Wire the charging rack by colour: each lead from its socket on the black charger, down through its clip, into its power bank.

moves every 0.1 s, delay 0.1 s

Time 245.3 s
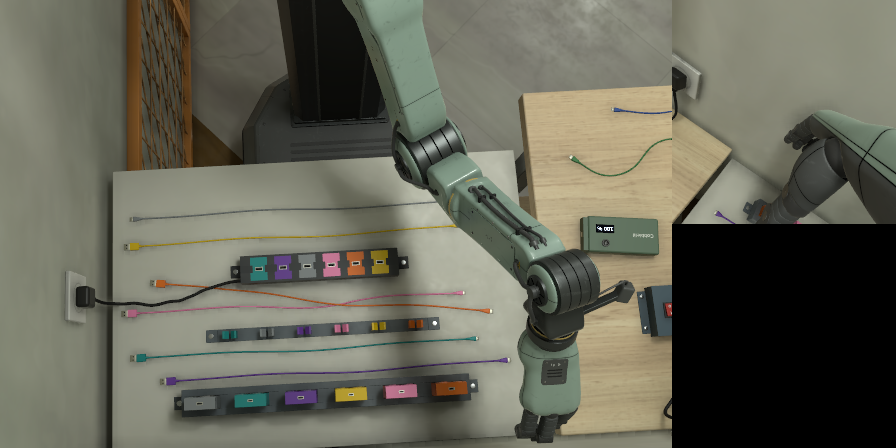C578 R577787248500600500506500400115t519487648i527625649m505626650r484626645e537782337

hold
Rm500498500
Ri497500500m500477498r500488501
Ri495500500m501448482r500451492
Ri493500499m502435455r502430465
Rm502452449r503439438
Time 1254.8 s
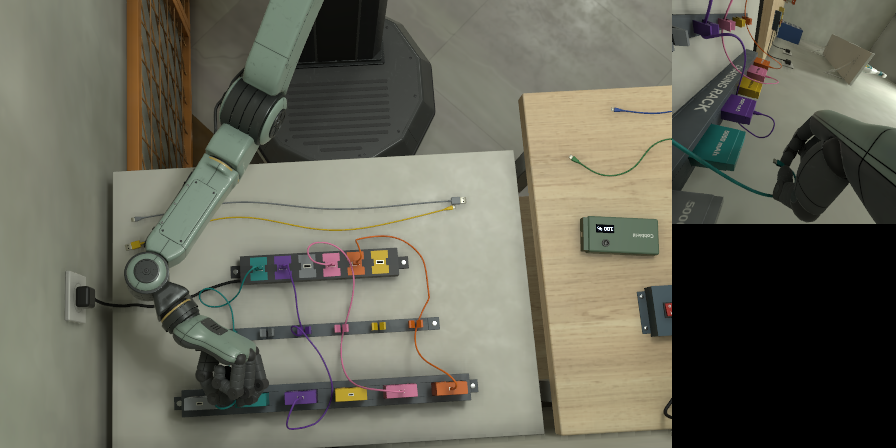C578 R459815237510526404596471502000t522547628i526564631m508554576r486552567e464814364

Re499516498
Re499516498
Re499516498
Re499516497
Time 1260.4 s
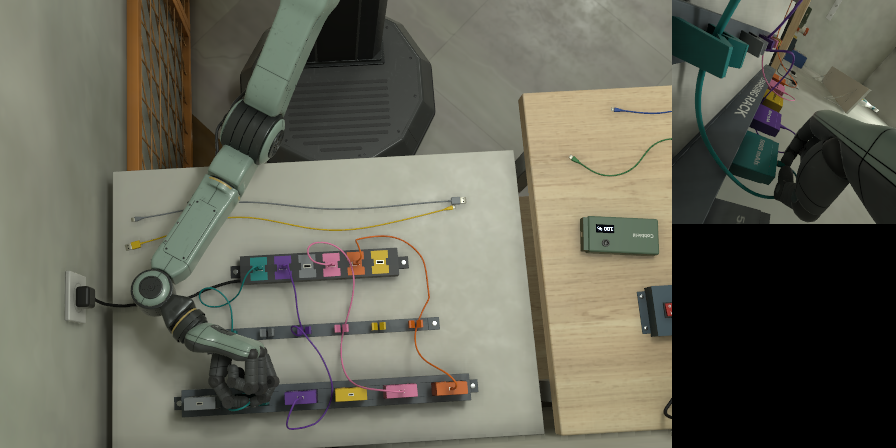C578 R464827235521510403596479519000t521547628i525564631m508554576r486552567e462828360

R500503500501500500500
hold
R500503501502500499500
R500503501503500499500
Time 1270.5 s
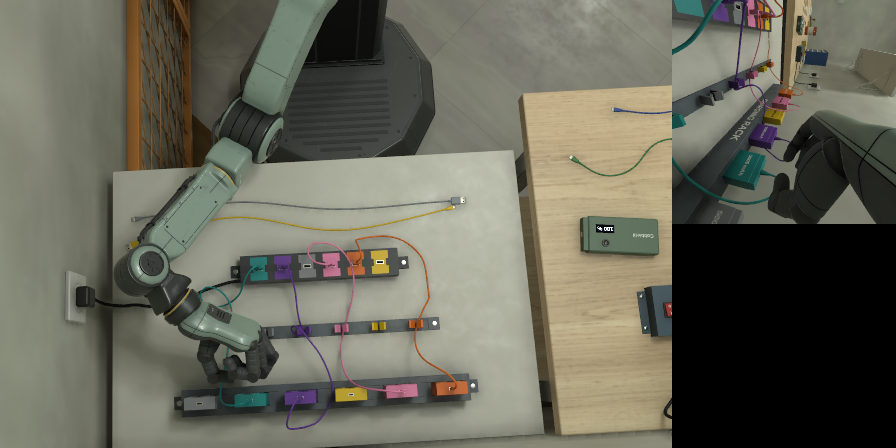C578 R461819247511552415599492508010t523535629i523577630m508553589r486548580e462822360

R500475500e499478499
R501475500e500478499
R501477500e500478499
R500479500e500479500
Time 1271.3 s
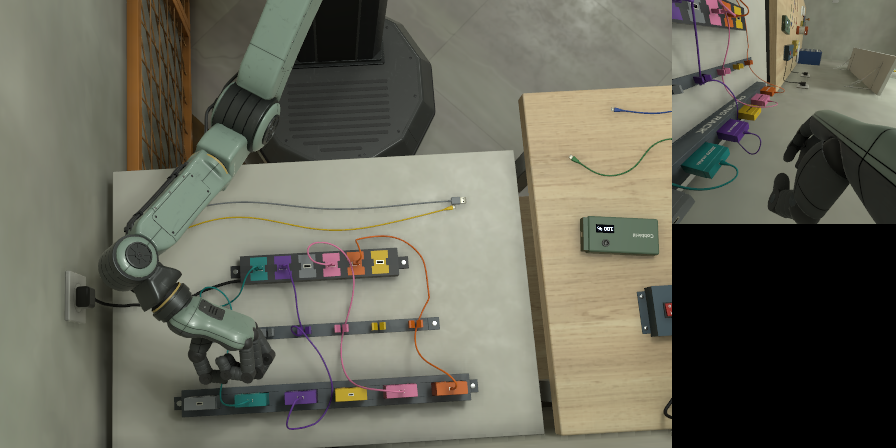C578 R461799247511552415599492508010t523535629i523577630m508553589r486548580e462803359

R500480500e500480500
R500481500e500480500
R500480500e500480500
R500480500e500480500
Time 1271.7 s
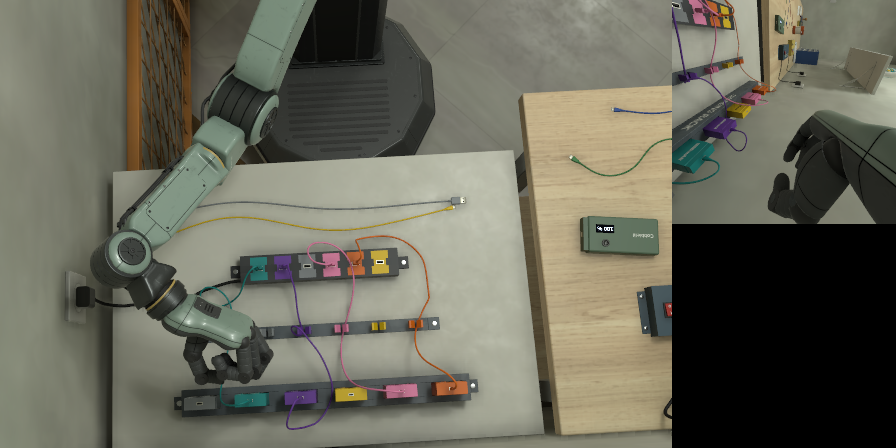C578 R461790247511552415599492508010t523535629i523577630m508553589r486548580e462794359

R500481501e500481500
R500480500e500480500
R500480500e500480500
R500479500e500480500
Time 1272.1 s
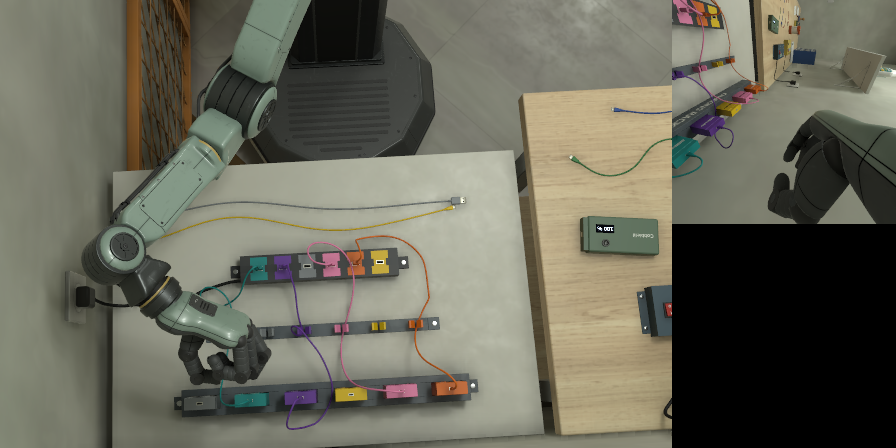C578 R461782247511552415599492508010t523535629i523577630m508553589r486548580e462785359

R501481500e500481500
R500481500e500480500
R500482500e500480501
R500484500e501481501
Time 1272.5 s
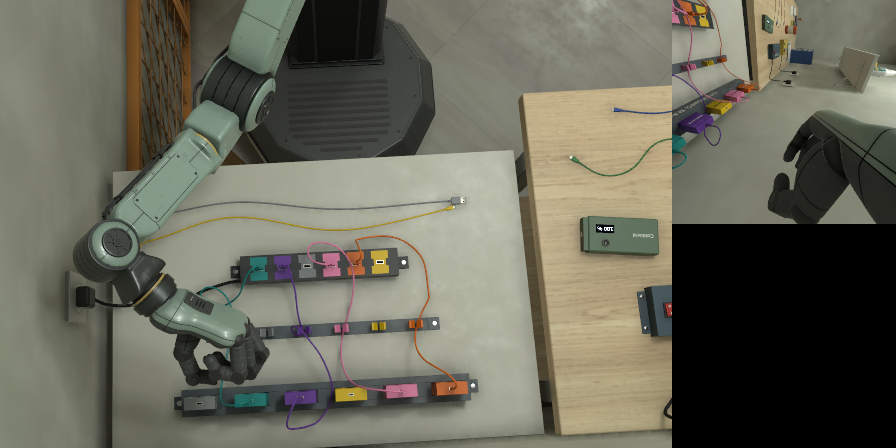C578 R461773247511552415599492508010t523535629i523577630m508553589r486548580e462776359

R500490500e501487501
R500495500e500494501
hold
R500499500
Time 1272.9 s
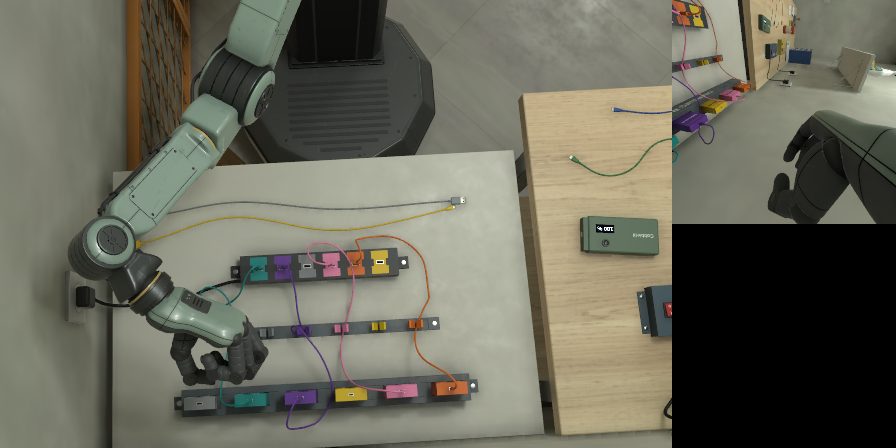C578 R461771247511552415599492508010t523535629i523577630m508553589r486548580e462772360

hold
hold
R498502502502503498500
R496505503506508496500
R493510505510514493500
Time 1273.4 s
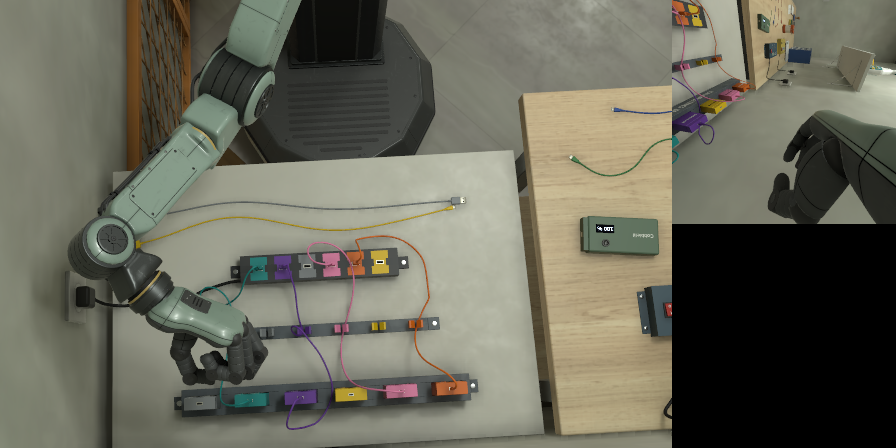C578 R460772247509554416599490504010t523535629i523577630m508553589r486548580e462774361

R490512507512519490500
R488513509513522488500
R488513509513524487500
R488513510512525486500
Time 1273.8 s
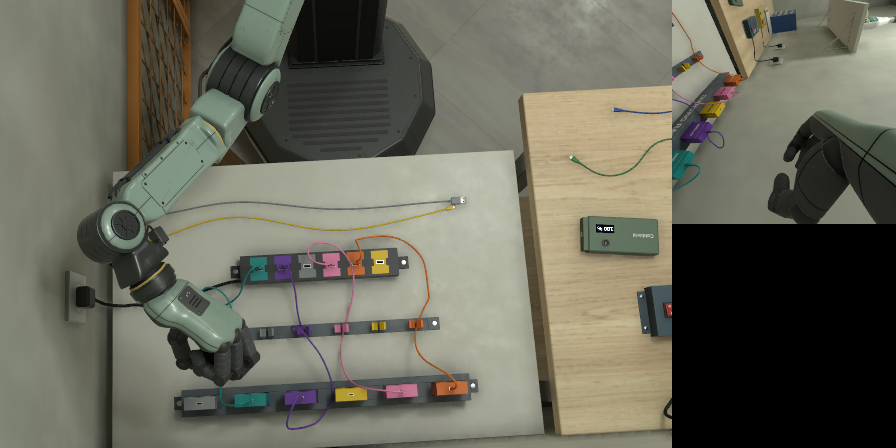C578 R454779252493571430591475466010t523535629i523577630m508553589r486548580e465782366

R488512510511525485500
R488511511510525485500
R488511511509526485500
R488511511508526486500
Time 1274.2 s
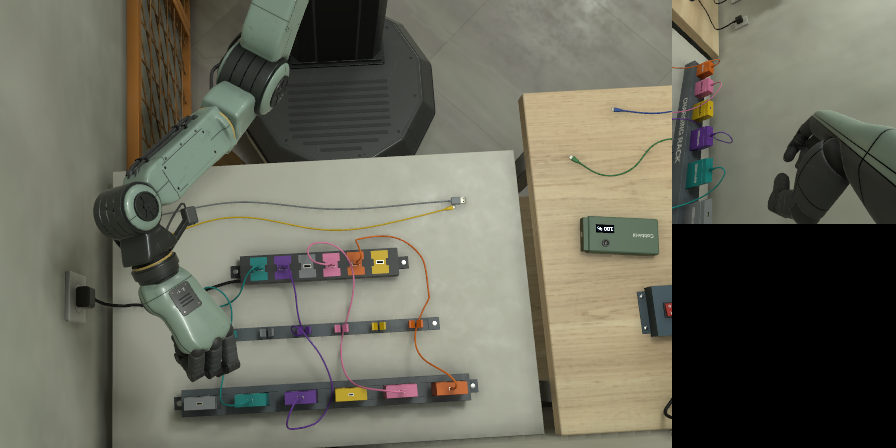C578 R449784256488582444568466435010t523535629i523577630m508553589r486548580e468789371

R488512511507526486500
R488513511507527486500
R488513512507527486500
R488514512506527486500
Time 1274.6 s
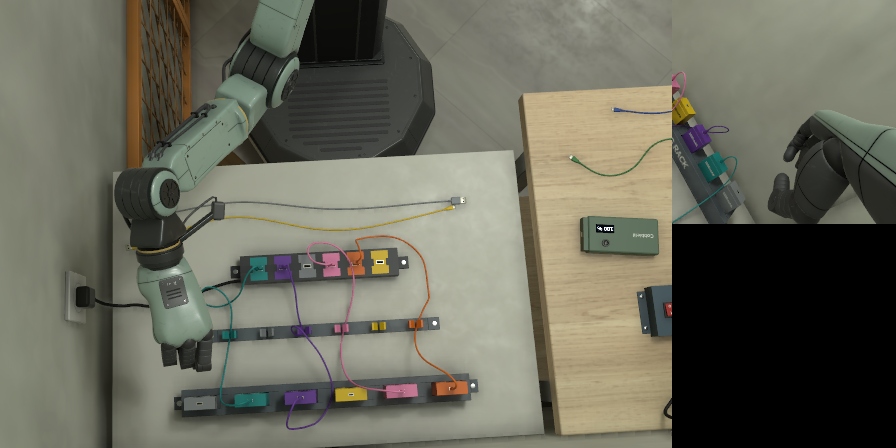C578 R443791263488591461522464409010t523535629i523577630m508553589r486548580e472795376

R488515512505527487500
R488516512505528488500
R488517513505529488500
R488518514504529489500
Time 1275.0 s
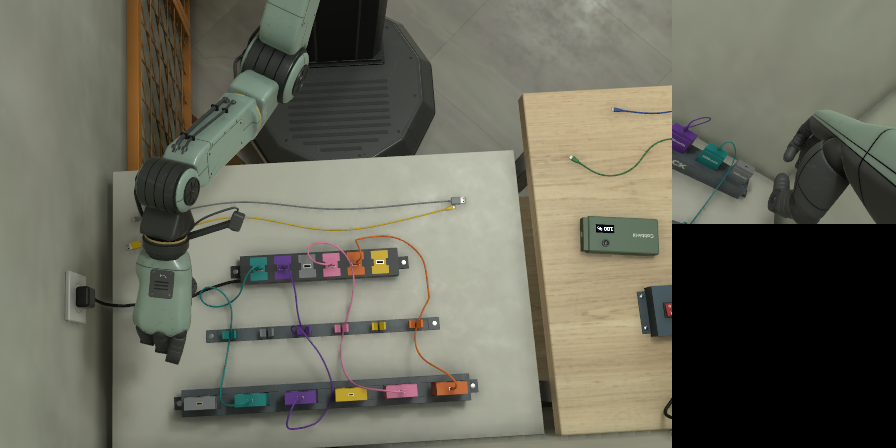C578 R438797268492595471481470407010t523535629i523577630m508553589r486548580e476799379

R489519514503528490500
R489519515502529491500
R489519516502530491500
R490520516502530491500
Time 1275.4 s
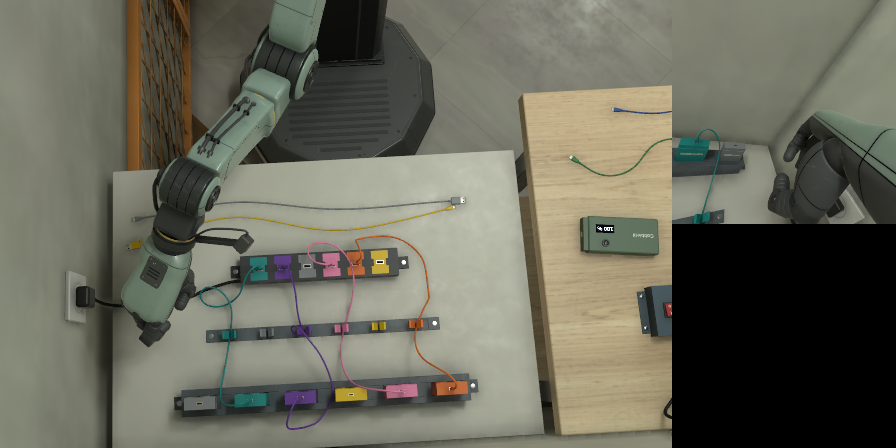C578 R432806276497597477433481428010t523535629i523577630m508553589r486548580e480802382

R490520515501530492500
R490520515500530493500
R490521516499530494500
R490521516499530495500
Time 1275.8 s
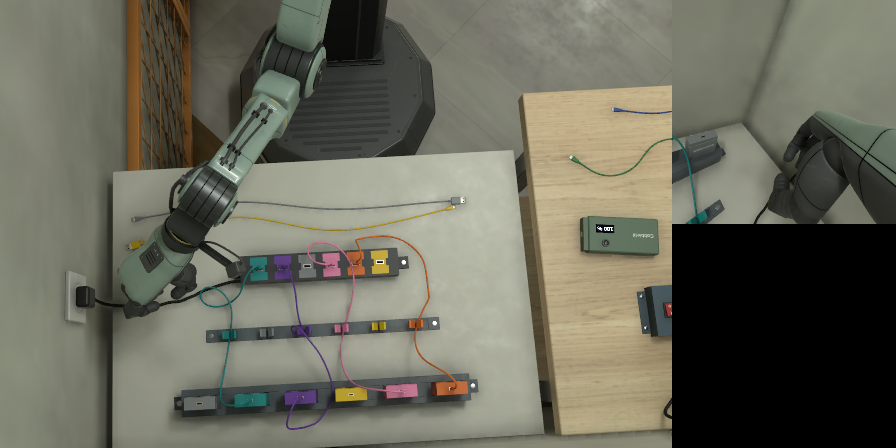C578 R427815283497597477406489467010t523535629i523577630m508553589r486548580e483803382

R491521515498530495500
R490521515497531496500
R489521515497531497500
R488521514497530497500
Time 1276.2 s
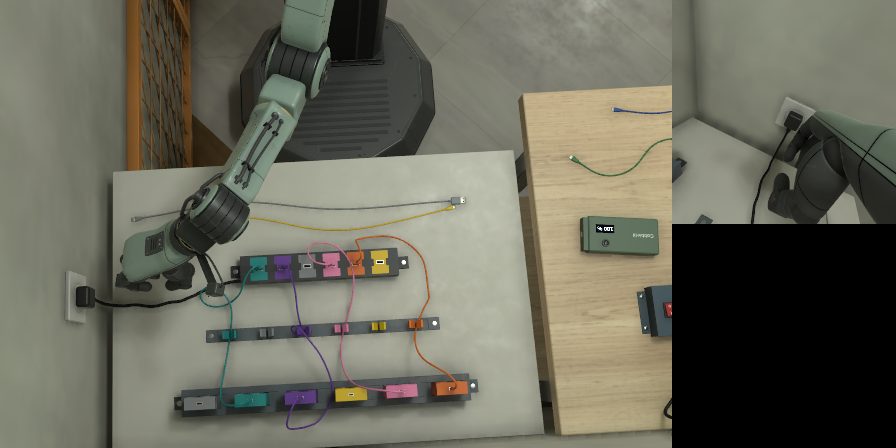C578 R422824290492596474401495513010t523536629i523577630m508553589r486548580e484802381

R488521514496530498500
R487521514496531499500
R486520515496531500500
R486519516496531501500
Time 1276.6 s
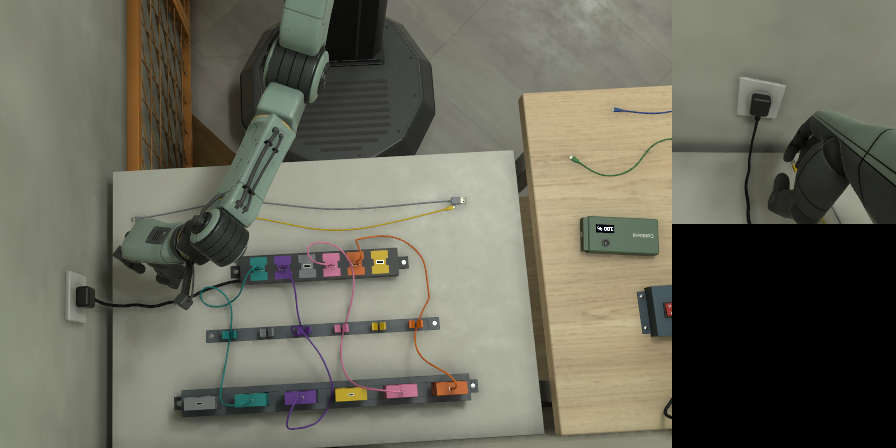C578 R417832296483595473415500552010t523536629i523577630m508553589r486548580e482799377

R486519517497531502500
R486518519497530503500
R487517520497528504500
R490520517498523504500
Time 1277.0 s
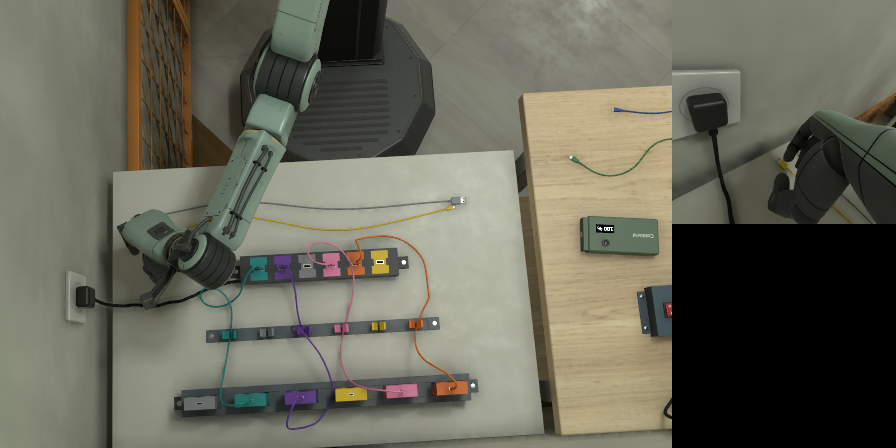C578 R409842305466592480452501588010t523536629i523577630m508553589r486548580e478794371

R493522512499517503500
R497520507500509502500
R499514502
R501508501
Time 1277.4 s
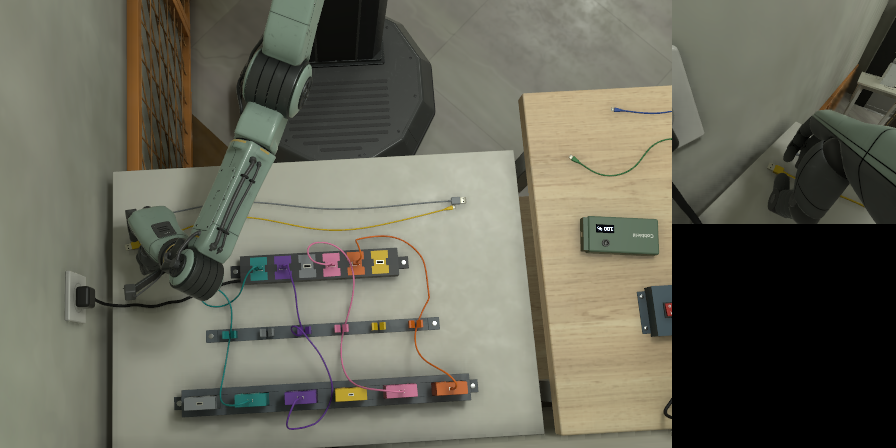C578 R407849309460591486466500594010t523536629i523577630m508553589r486548580e476790368

hold
R500500500
hold
R499500500
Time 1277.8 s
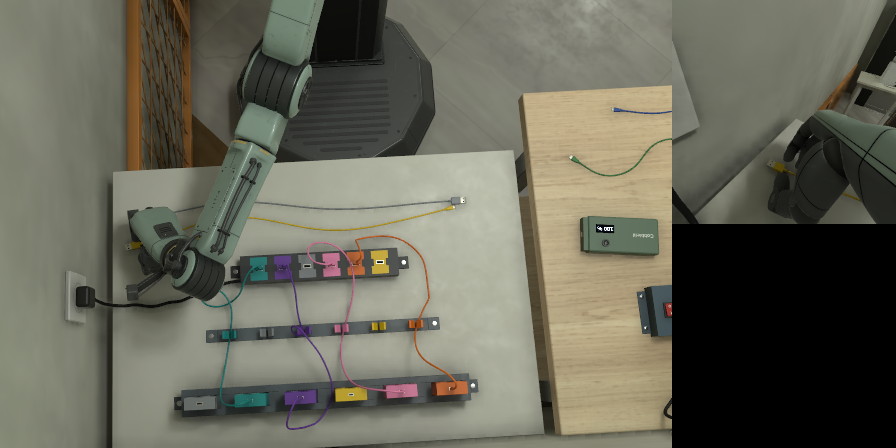C578 R407851309460591486466500594010t523536629i523577630m508553589r486548580e476790368

R497503503500501500500
R494507505
R492510506
R493511506
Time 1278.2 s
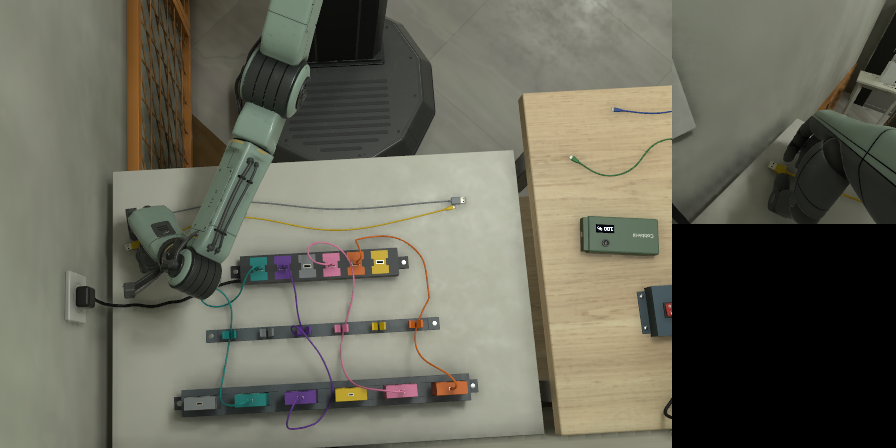C578 R405853311460591486467500594010t523536629i523577630m508553589r486548580e475790369

R496511504
R499509501
R500507500
R500505500
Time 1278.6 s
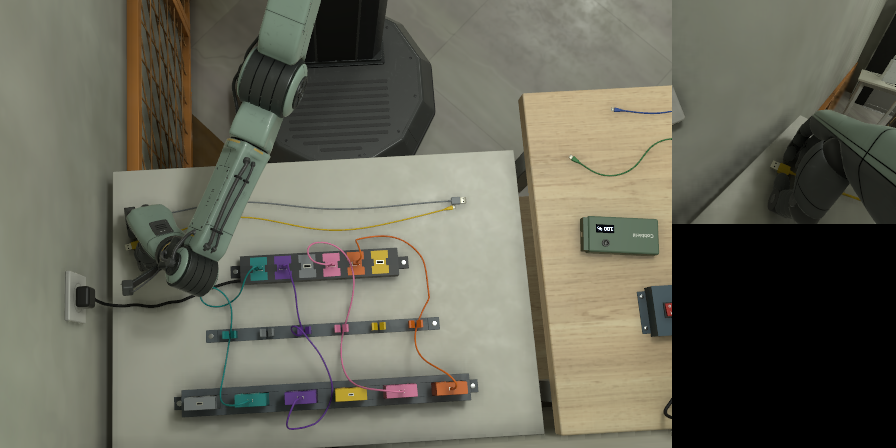C578 R404857312460591486467500594009t523536628i523577630m508553589r486548580e474790369

hold
hold
Ri500499500
Rt499503500i500496500
hold
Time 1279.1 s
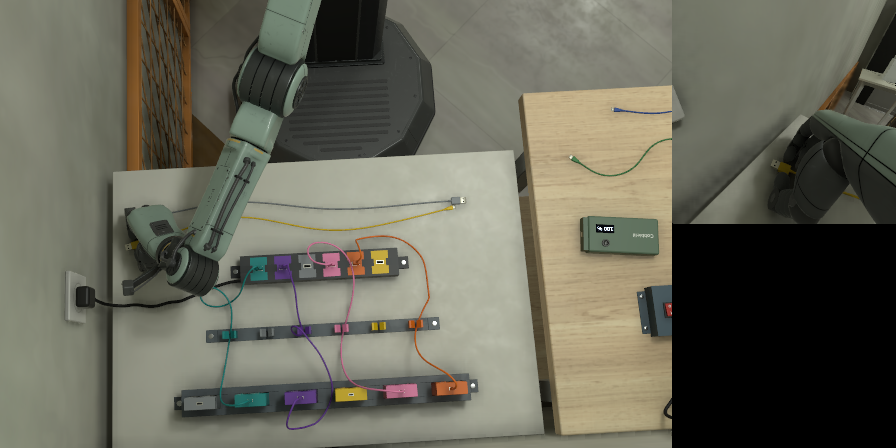C578 R404857311460591486467500594008t523536628i524575630m508553589r486548580e474790369

Rt499504501i500496501
Ri500496501
Ri500496501
Ri501495500
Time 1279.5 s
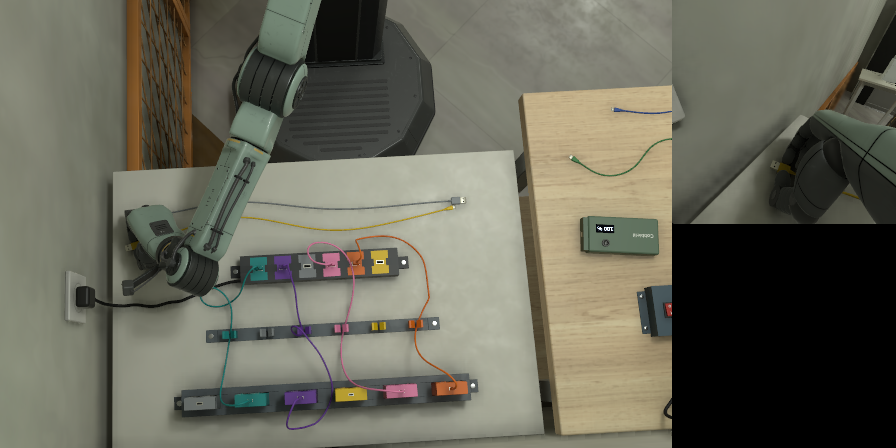C578 R404857311460590486467500594003t523540629i524571631m508553589r486548580e474790369

Rt499498500i500499500
Rt500502499i501497498m500500499r500500499
Rt500505498i501495497m500500496r500500496
Rt500508497i501493496
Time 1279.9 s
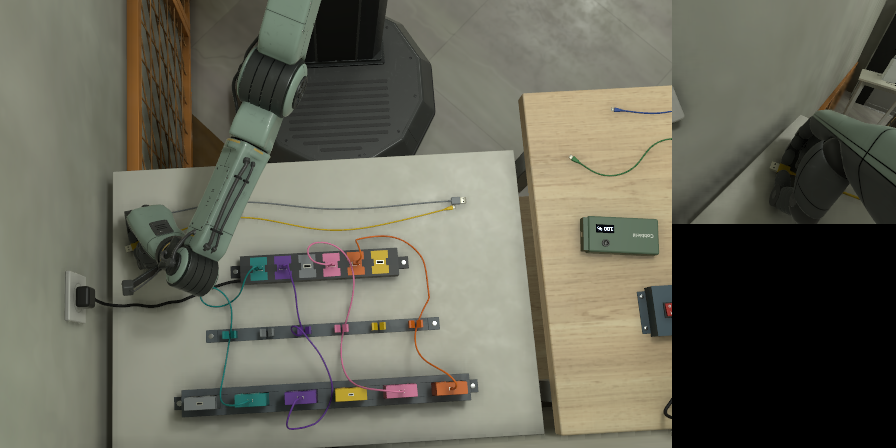C578 R404857312460591486467500594002t523540628i525569630m508553588r486549579e474790369

Rm500500496r500500496
Rt500508497i501492496m500500496r500500497
Rm500500496r500500497
Rm500500496r500501497
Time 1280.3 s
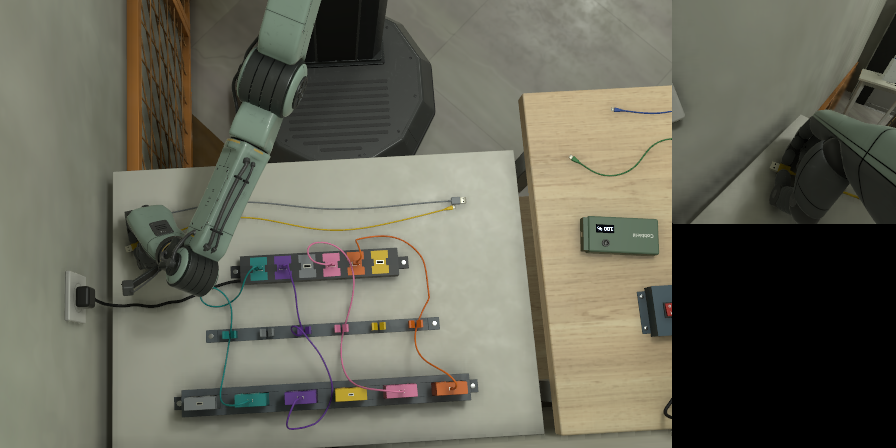C578 R403857311460591486467500594002t523540628i524569630m508553583r486549574e474790369

Rm500500496r500501497
hold
Rm500500497r500501497
hold
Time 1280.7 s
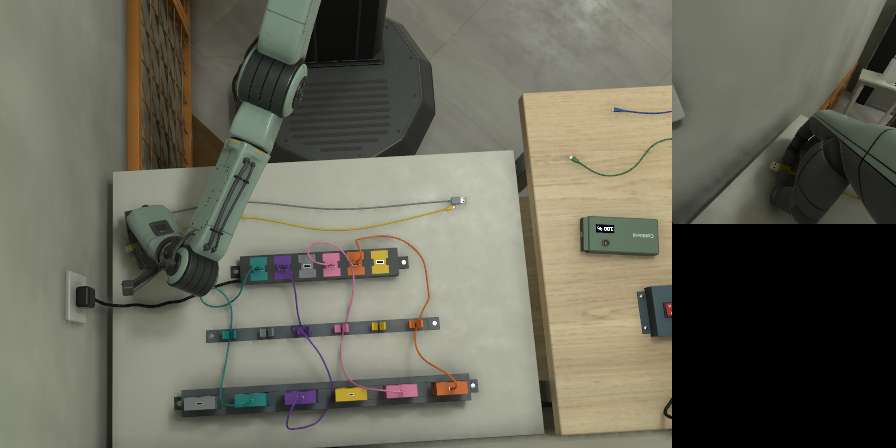C578 R403857311460591486467500594002t523540628i524569630m508553578r486550570e474790369

Rm500501497r500501497
hold
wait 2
R501501501
R501498501
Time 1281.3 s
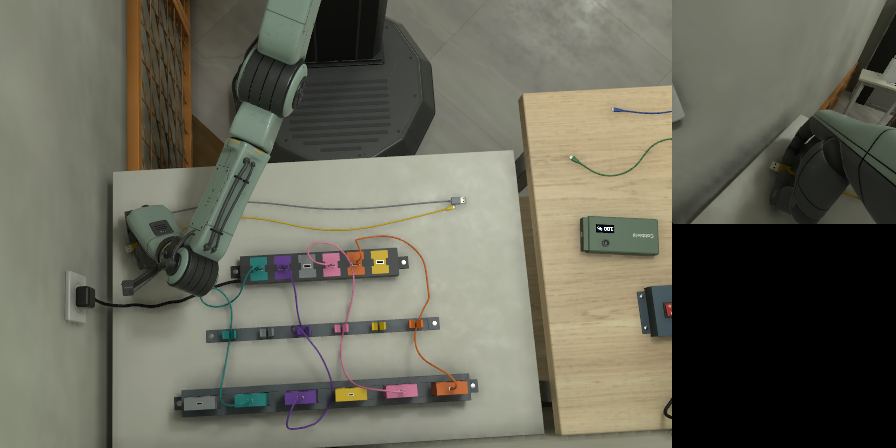C578 R404857312460591486467500594002t523540628i524569630m508554576r486551568e474790369

R500493500
R501484500497500501500t501506498i501494498r500501499
R504479500494500503500t501503499i501497499
R507479502491500504500i501496498r500501500
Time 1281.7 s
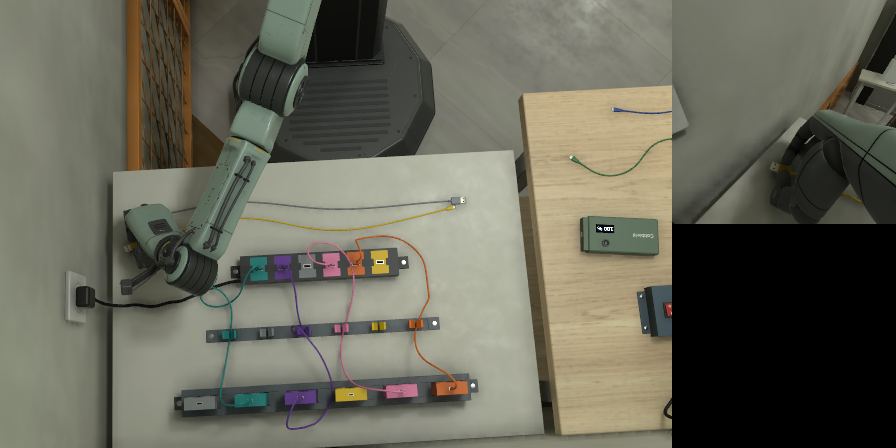C578 R404851311459589482467504594002t523540628i524569631m508554576r486552567e476794373

R508480503488500505500t501505498i501495497
R508482504487500506500i501494497
R508482503487499507500t501506498
R509481505485499507500t501507497i501493496
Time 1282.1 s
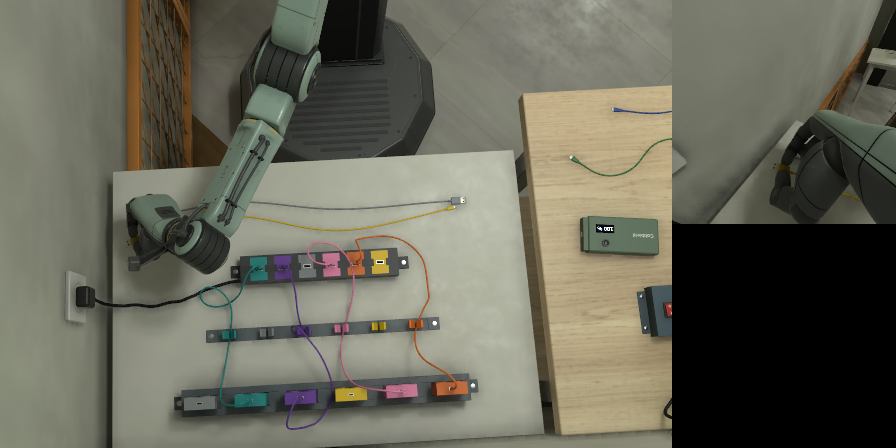C578 R407844312453582467466517592002t523540628i525569631m508554576r486552568e482803383

R511480508483498508500t501508497i501492496
R511479510482498508500
R512478511481497508500t501509496i502491495
R513476511479496509500
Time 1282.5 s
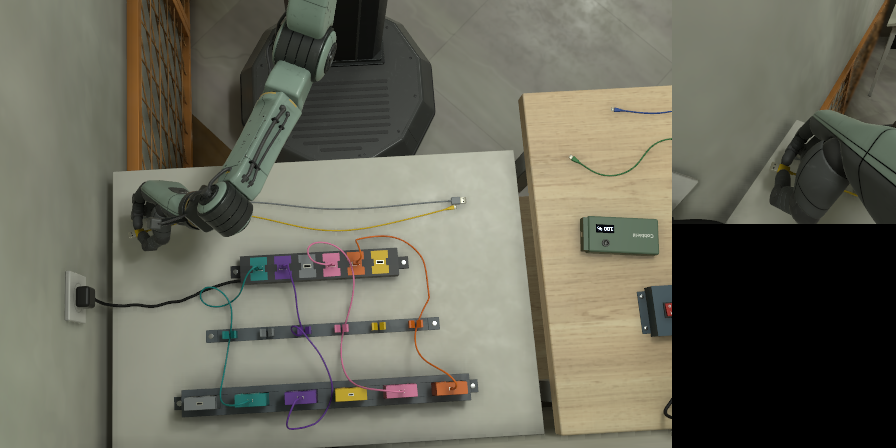C578 R411833315445565447460536584002t523540628i524569631m508554576r486552568e489813399

R515474512477494510500
R517469512474492510500
R520464512472489510500
R522458512472486509500
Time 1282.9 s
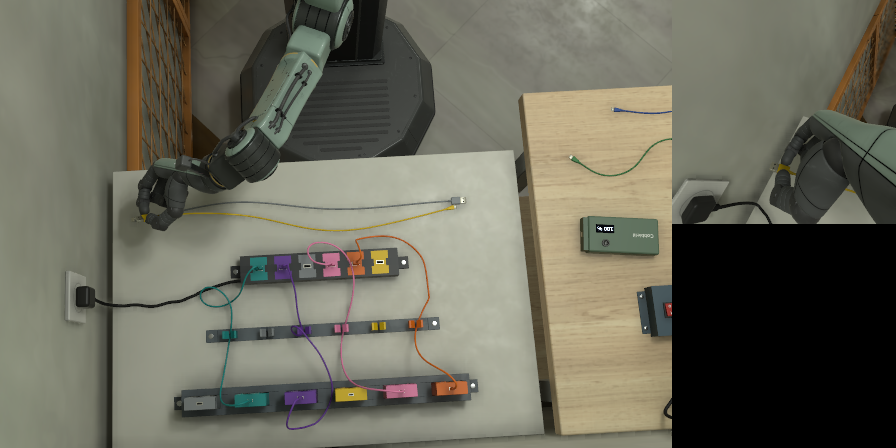C578 R418819319445533423446556562002t523540628i525569631m508554576r486552568e498819421

R523454510473484508500
R522450509477482507500
R520448508482482508500
R518445506487482511500
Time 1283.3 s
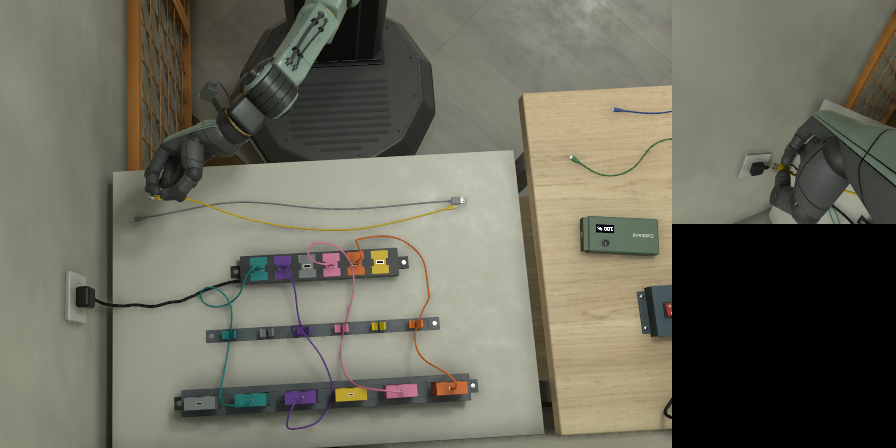C578 R429797322465496406428565524002t523540628i525569631m508554576r486552568e505821439

R517444504491482514500
R516445503492484518500
R516448502491485522500
R516451502491488523500
